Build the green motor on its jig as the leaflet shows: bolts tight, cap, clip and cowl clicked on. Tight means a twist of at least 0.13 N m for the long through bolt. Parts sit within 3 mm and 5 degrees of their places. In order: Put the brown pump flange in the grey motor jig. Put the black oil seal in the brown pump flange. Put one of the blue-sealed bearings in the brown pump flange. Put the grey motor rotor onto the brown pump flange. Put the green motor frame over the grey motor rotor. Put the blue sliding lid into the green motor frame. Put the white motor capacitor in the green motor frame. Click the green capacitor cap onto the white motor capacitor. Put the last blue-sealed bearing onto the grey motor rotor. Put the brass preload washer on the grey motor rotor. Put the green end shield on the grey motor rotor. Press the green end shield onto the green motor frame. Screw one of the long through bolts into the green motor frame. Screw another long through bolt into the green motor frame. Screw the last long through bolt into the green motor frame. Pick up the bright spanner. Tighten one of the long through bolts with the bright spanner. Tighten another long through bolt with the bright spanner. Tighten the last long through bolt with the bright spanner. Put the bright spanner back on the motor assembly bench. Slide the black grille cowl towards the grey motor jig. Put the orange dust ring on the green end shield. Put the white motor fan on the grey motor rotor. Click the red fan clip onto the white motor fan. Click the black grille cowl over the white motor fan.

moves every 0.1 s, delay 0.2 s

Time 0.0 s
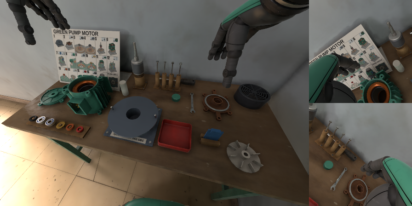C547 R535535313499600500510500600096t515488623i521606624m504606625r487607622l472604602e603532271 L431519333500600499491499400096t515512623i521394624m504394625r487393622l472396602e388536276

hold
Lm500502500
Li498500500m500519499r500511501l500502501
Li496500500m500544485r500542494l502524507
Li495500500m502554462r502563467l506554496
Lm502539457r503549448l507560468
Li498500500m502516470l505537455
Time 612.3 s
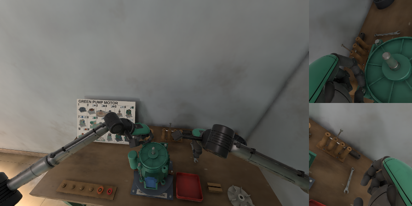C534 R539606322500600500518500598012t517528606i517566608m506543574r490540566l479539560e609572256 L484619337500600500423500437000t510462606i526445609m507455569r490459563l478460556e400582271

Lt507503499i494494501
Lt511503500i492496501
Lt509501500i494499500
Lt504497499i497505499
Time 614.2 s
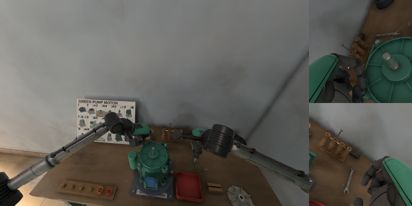C534 R539606322500600500518500598012t517528606i517566608m506543574r490540566l479539560e609572257 L484619337500600500423500437000t512457604i525449608m507455569r490459563l478460556e399582271

Lt505504500i496494500
Lt509503500i492494501
Lt509502500i492496501
Lt506499499i496502499
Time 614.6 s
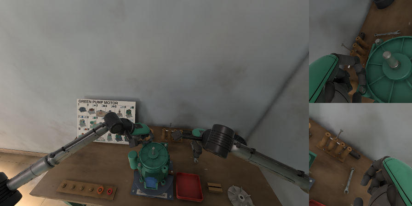C534 R539606322500600500518500598012t517528606i517566608m506543574r490540566l479539560e609572256 L484619337500600500423500437002t512465606i524441609m507455569r490459563l478460556e400582271

Lt502494498i499509497
Lt501488496i502514495
Lt498489496i502513495
hold
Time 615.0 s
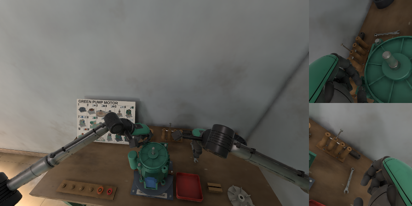C534 R539606322500600500518500598012t517528606i517566608m506543574r490540566l479539560e609572256 L484619337500600500423500437001t519464605i518442608m507455569r490459563l478460556e400582271

hold
Li502510494
Lt499496498
hold
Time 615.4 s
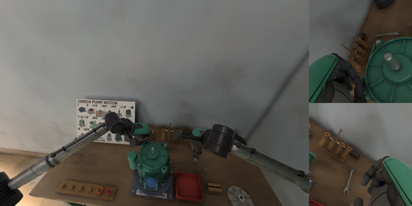C534 R539606321500600500518500598012t517528606i517566608m506543574r490540566l479539560e609572256 L484619337500600500423500437000t517456603i519445609m507455569r490459563l478460556e399582271

Lt498495498i502510494
Li503510495
Lt499494498
Lt495505503i505501500
Lt494508503i502497500
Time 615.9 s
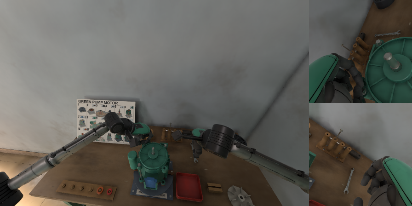C534 R539606321500600500518500598012t517528606i517566608m506543574r490540566l479539560e609572256 L484619337500600500423500437000t515455603i523446609m507455569r490459563l478460556e400582271

Lt493510503i503494501
Lt497506501i502495501
Lt503505501i498495501
Lt508504500i493495501
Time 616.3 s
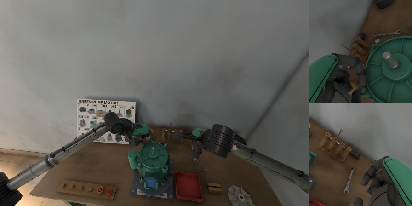C534 R539606322500600500518500598012t517528606i517566608m506543574r490540566l479539560e609572257 L484619337500600500423500437000t508462606i527445608m507455569r490459563l478460556e400582271

Lt510503500i492496501
Lt507500499i494500499
Lt503496498i498506498
Lt501490496i501511496
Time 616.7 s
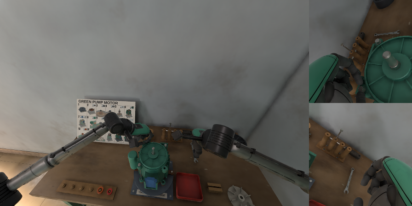C534 R539606322500600500518500598012t517528606i517566608m506543574r490540566l479539560e609572256 L484619337500600500423500437004t517467606i520440609m507455569r490459563l478460556e399582271

Lt500488496i502513495
Lt498491497
Lt498496499
Li502510494
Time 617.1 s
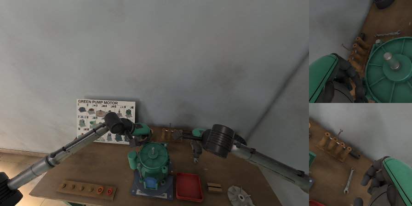C534 R539606321500600500518500598012t517528606i517566608m506543574r490540566l479539560e609572256 L484619337500600500423500437000t518457603i519445609m507455569r490459563l478460556e399582271

Lt498496498
hold
Lt498495498
Li503511494
Li503510495
